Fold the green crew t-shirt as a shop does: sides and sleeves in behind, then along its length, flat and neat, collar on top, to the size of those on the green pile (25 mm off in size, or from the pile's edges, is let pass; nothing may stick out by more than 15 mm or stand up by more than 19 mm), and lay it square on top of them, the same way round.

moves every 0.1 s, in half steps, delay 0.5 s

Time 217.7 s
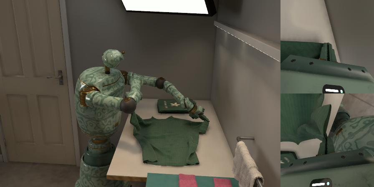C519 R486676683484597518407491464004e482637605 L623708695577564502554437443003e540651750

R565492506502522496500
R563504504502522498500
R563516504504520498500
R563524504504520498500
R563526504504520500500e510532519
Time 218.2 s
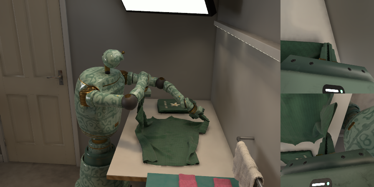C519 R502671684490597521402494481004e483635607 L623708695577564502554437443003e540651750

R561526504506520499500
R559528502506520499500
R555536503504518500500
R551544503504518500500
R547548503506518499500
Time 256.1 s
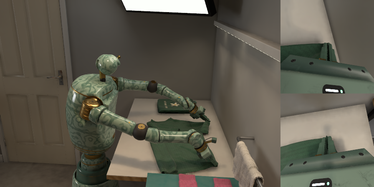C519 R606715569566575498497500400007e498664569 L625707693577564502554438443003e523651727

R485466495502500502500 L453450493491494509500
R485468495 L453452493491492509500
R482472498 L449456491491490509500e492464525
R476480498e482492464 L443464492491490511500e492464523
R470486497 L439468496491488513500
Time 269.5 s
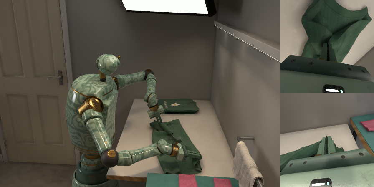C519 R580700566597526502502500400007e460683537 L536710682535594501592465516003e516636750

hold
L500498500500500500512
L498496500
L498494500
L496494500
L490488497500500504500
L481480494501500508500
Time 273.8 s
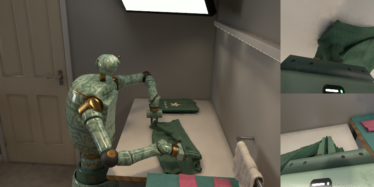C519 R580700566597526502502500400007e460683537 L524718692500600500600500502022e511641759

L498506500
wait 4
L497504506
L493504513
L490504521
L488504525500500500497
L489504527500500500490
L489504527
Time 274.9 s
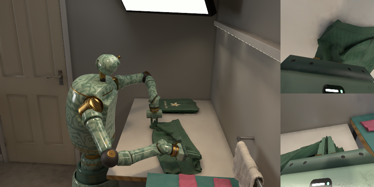C519 R580700566597526502502500400007e460683537 L524718692500600500600500502022e511641759

L487502527502502502509
L487502529
L487502529
L487502527
L490502521
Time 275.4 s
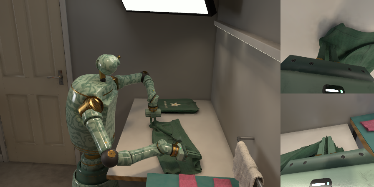C519 R580700566597526502502500400007e460683537 L522718697501600499600499502013e506642765

L493502515
L495502511
hold
L498502502
hold
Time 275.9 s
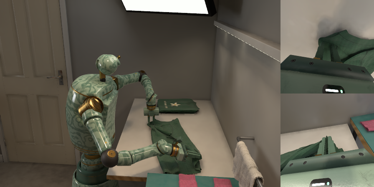C519 R580700566597526502502500400007e460683537 L519718704500600500600500501022e501642770

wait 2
L500484502
L502464500500500500504
L509448489500508500500
L518444478500518500506
L525452469500526500500
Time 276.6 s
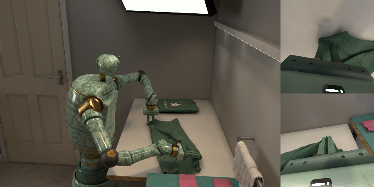C519 R580700566597526502502500400007e460683537 L519718705500600500600500501022e500642771

L529466465500528500506
L529482463500528500500
L529494463500530500506
L527500463500530500500e529496463
L527500465500528500506
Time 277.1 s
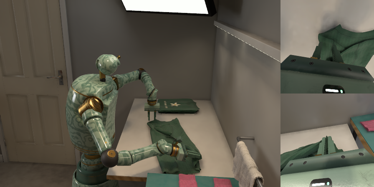C519 R580700566597526501502500400007e460683537 L522706701500600500599500490031e503636769

L527498465500528500500
L527500463500530500507
L529500463500530500500
L529500465500528498506
L527500465498528498500
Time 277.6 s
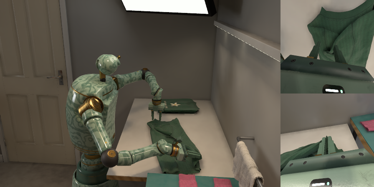C519 R580700566597526501502500400007e460683537 L530704691500600500593500464049e510635759

L527500463498528500504
L522504462500528500500
L518512458500526498500
L510516461500520498500
L503518470500514500500
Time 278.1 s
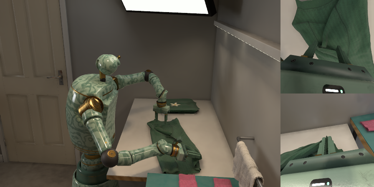C519 R580700566597526501502500400007e460683537 L538704682500600500580500440062e516637749

L498512484
L497504494
hold
hold
L498506498
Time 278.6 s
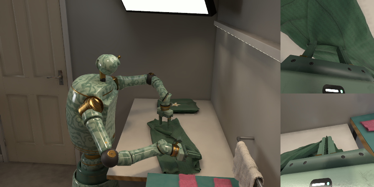C519 R580700566597526501502500400007e460683537 L542708672500600501566501425066e521640739

L496514496
L491522495
L489524493
L487522489
L483514486
L478506482
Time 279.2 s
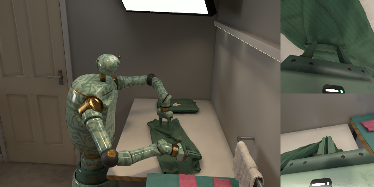C519 R580700566597526502502500400007e460683537 L542709671500600500566500425066e521641738

L476502480
L476500480
L474498478
L474498478
L474498480
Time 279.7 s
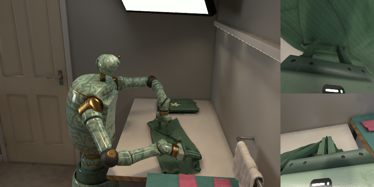C519 R580700566597526502502500400007e460683537 L538715668500600500566501425066e522645735

L476498480
L476496480
L480488484
L487480489
L493472495
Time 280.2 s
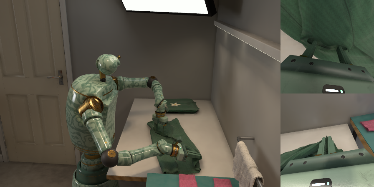C519 R580700566597526502502500400007e460683537 L532715662500600500566500425066e523644731

L496468496
L494468497
L494470497
L496474496
L498480496
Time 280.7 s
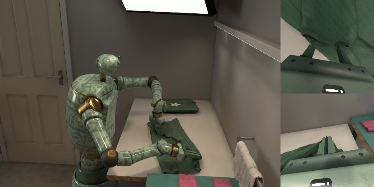C519 R580700566597526502502500400007e460683537 L527712658500600500566501425066e523641728

hold
hold
hold
L515498509500508500506
L534494519500516500513
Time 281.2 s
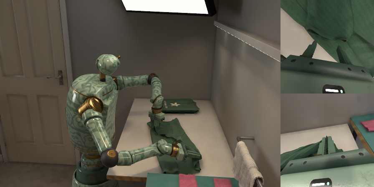C519 R580700566597526502502500400007e460683537 L526704657500600500566500425066e523636728

L549492527500522500500
L559492530500526500507
L565496532500528498500
L566502534500528498507
L564506536500528500500
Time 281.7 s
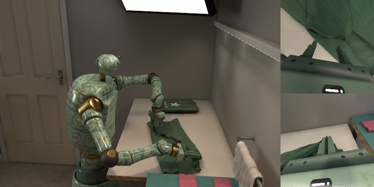C519 R580700566597526502502500400007e460683537 L528703658500600500563500422080e523637729

L564508536500528500507
L564508534500528498500
L562510534500528498506
L564508534500528500500
L562512534500528500500
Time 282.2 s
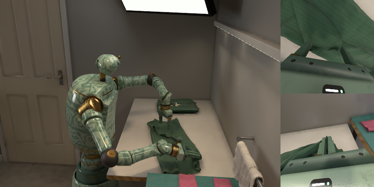C519 R580700566597526502502500400007e460683537 L545703667500600500542500409093e522641735

L551528527500522498500
L536546521500512498500
L517548508500506498500
L504538502
L500520500
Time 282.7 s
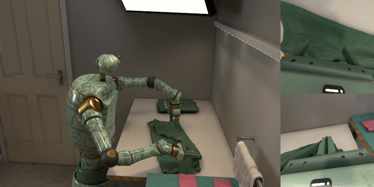C519 R580700566597526502502500400007e460683537 L562705676499600500517500401106e522647735

hold
L498500498
hold
hold
hold
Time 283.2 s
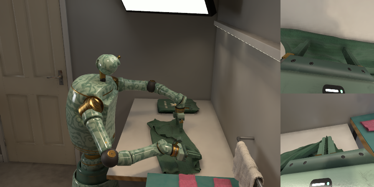C519 R580700566597526502502500400007e460683537 L568716680500600500508500400106e521653734

L500506500
L500512500
L498510500
hold
hold
hold
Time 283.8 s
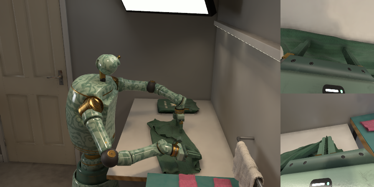C519 R580700566597526502502500400007e460683537 L568716680500600500508500400106e521653734

hold
hold
L500502500
L500504500
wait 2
L498504500
L498506500
hold
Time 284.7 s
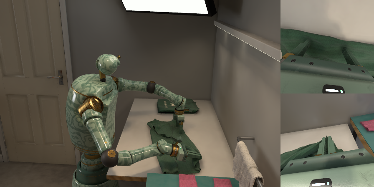C519 R580700566597526502502500400007e460683537 L568718680500600500508500400106e521655733

hold
L504506502
L510506503
L514506503
R500500500 L519506504
L519506504
L520506504
L520506504
L520506504
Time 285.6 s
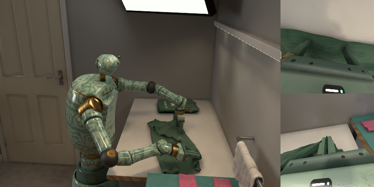C519 R580700566597526502502500400007e460683537 L569718680500600499508499400106e521655733

L517506504
L513506505
hold
hold
L502506502
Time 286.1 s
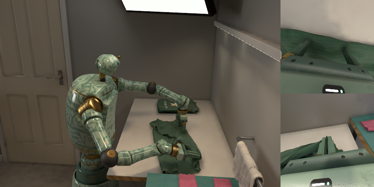C519 R580700566597526502502500400007e460683537 L575718680500600499508499400106e522655728

hold
hold
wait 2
R512500501500500504500 L500496502
R526498501501500508500 L500488502
R538498502501500510500 L500478502e504480502
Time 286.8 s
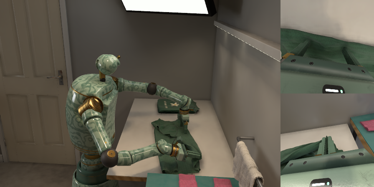C519 R580700566597526502502500400007e460683537 L577718681500600499508499400106e522655727

R542498500499500512500 L500468500
R544496502499500512500 L500462500
R546496501499500512500 L498466500
R546502501499500512500 L492472501
R546504499499500512500 L482476500
R544506500499500510500 L478478500
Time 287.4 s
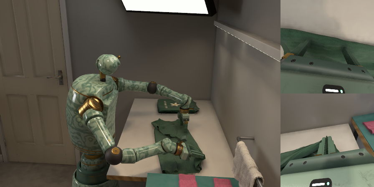C519 R587700566595532502502500400007e467679539 L577714681500600500508500400106e523652728

R544504502501500510500 L480478500
R540508502 L480480502
R536510500 L482484500
R520514500500500496500 L490490501
R506514499499500492500 L496496500
